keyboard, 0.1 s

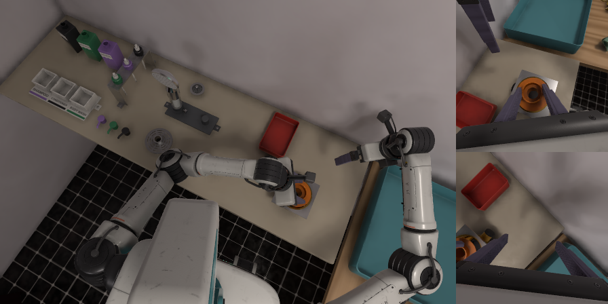R 435 855 297, -3 98 17, 99 0 17, 128. L 239 879 194, 51 86 1, 2 -1 -100, 55. Camera 992, 1 94 35, 100 -1 0

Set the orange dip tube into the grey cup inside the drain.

L> f3 x9
